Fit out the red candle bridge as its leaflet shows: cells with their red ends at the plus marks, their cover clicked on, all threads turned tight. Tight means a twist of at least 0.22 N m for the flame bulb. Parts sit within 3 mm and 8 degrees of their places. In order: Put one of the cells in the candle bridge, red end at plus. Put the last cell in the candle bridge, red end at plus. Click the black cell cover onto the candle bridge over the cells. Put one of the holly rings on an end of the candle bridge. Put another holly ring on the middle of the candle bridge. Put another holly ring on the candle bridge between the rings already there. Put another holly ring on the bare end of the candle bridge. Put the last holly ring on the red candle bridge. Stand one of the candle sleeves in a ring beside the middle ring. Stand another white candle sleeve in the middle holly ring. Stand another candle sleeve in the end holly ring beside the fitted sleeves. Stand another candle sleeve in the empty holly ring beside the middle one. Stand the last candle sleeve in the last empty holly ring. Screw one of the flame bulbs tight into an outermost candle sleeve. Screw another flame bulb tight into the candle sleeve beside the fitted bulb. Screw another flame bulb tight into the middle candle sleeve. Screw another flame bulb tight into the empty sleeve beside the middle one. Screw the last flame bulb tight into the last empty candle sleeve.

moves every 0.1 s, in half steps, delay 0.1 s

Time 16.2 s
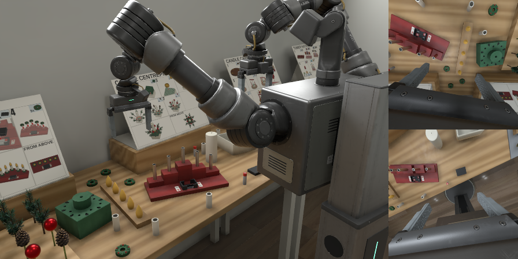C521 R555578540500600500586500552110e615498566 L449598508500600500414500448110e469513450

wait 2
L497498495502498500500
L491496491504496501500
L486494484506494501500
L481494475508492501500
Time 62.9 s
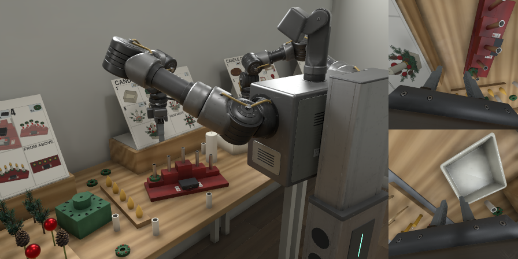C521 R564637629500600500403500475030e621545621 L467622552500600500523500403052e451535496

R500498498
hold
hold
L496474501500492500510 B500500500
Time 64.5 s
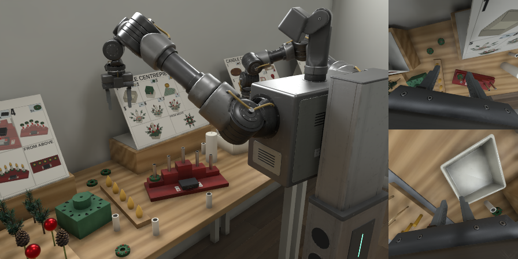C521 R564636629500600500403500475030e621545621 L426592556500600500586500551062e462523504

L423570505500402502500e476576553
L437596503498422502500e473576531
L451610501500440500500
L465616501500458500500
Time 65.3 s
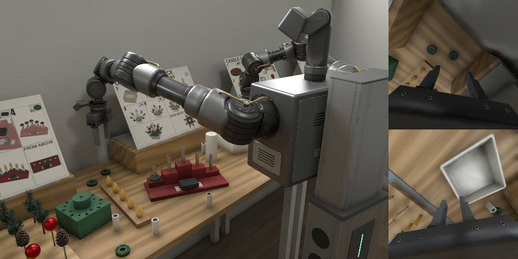C521 R564636629500600500403500475030e621545621 L409629557500600499528501596062e453549512

L494614499502494500500
L496598499e490572503
L498576500500498500500
L500542500
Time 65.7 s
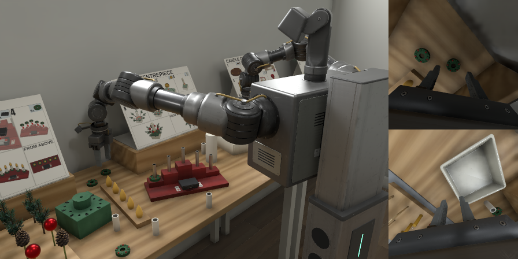C521 R563636629500600500403500475030e621545621 L408653557500600499524500597062e450567513

L502516500
hold
hold
hold
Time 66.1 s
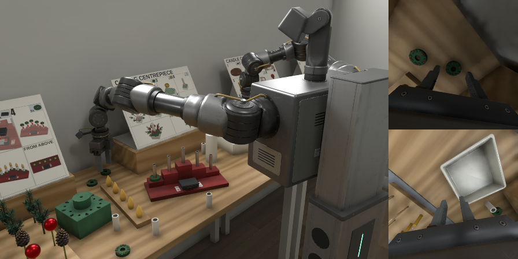C521 R564636629500600500403500475030e621545621 L408655557500600499524501597062e449568513

L500516502
L502532502
L504534501
L502522500
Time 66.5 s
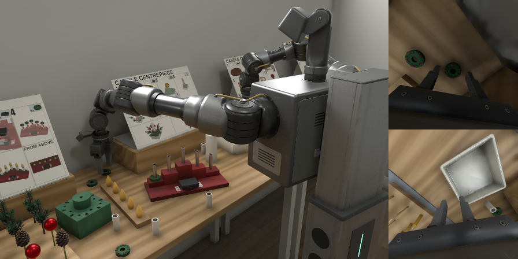C521 R564636629500600500403500475030e621545621 L408659557500600499524501597062e450570514

L500510500
hold
hold
L500500500500500500460
L500500500500500500460
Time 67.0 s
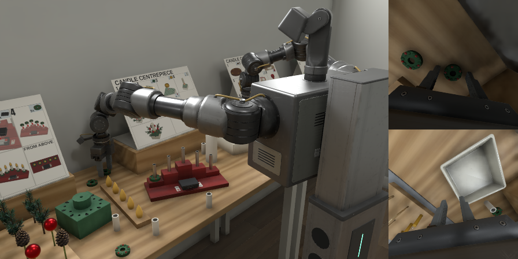C521 R564636629500600500403500475030e621545621 L408661557500600500524500597062e450572514

L500500500500500500460
L500500500500500500460
L500498500500500500460
L502500500500500500490
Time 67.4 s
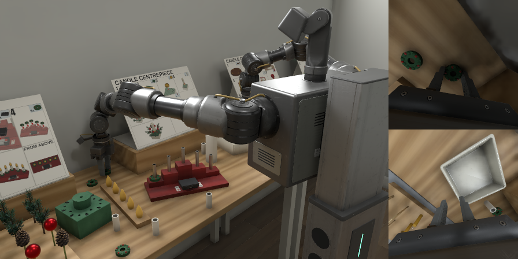C521 R564636629500600500403500475030e621545621 L408661557500600500524500597039e450572514

L502500500500500500490
L500500498500500500490
hold
hold
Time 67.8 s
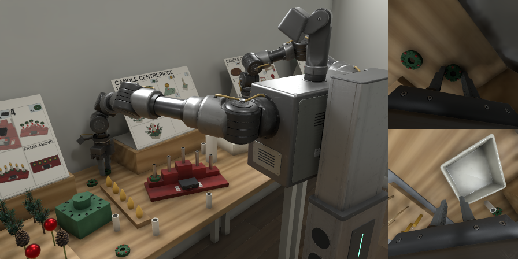C521 R564636629500600500403500475030e621545621 L408661557500600500524500597039e450572514

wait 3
L500478500
L502456498
L514424490500498500500
L530408474500494500500
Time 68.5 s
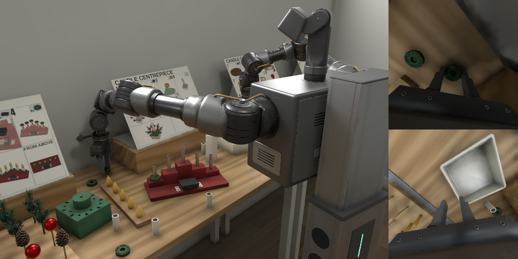C521 R563636629500600500403500475030e621545621 L408655557500600500524500597039e448566511

L550408459500488500500
L566420447500486500500
L579434443500484500500e482440400
L589444444500482498500e492440412
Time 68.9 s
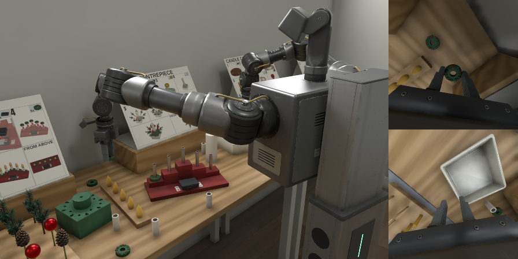C521 R564636629500600500403500475030e621545621 L419638548499600500516500599039e443553491

L598454447498478498500e499450425
L602458452498478498500e502458440
L605462458498478498500e507460452
L608464465499478496500e509464467
